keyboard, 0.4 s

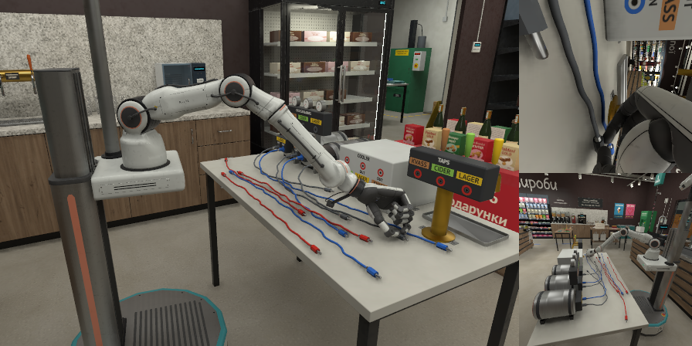R 451 546 993, 40 63 -67, 86 0 51, 0, tips 25 51 154, 26 80 157, 9 61 99, -14 57 88, -30 57 80. Base. Camera 1362, 0 32 95, 100 1 0

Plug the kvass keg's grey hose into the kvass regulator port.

> d9 r13 w16 thumb 0 -16 8 index -4 16 10 middle 0 0 2 ring 0 0 2 little -1 0 2
